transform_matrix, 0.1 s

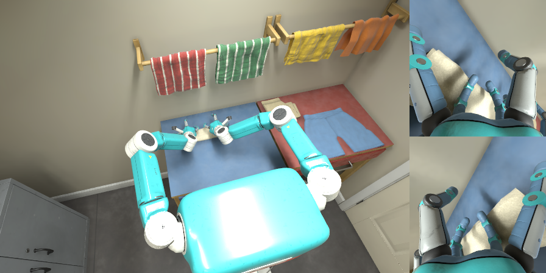R 625 -43 844, 83 10 -55, -56 24 -79, 46, tips 0 -52 124, 98 0 107, 0 7 121, -32 0 123. L 628 93 844, 81 -12 -58, 59 10 80, 47, tips 0 53 124, 97 0 107, 0 -8 121, -31 0 123. Base. Camera -126 147 1868, 55 -10 -83, -25 -97 -5
right matrix: -0.054 -0.556 0.829 0.625 -0.965 0.243 0.099 -0.043 -0.257 -0.795 -0.550 0.844; gripper: 0.046; thumb: 0.000 -0.052 0.124; index: 0.098 0.000 0.107; middle: 0.000 0.007 0.121; ring: -0.032 0.000 0.123
left matrix: 0.043 0.587 0.809 0.628 0.988 0.097 -0.123 0.093 -0.151 0.804 -0.575 0.844; gripper: 0.047; thumb: 0.000 0.053 0.124; index: 0.097 0.000 0.107; middle: 0.000 -0.008 0.121; ring: -0.031 0.000 0.123
base: 0.000 0.000 0.000

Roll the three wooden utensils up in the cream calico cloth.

right matrix: -0.053 -0.555 0.830 0.635 -0.965 0.241 0.099 -0.043 -0.255 -0.796 -0.549 0.842; gripper: 0.051; index: 0.097 0.000 0.107; middle: 0.000 0.012 0.123
left matrix: 0.042 0.586 0.809 0.638 0.988 0.098 -0.122 0.092 -0.151 0.805 -0.574 0.842; gripper: 0.052; middle: 0.000 -0.012 0.124
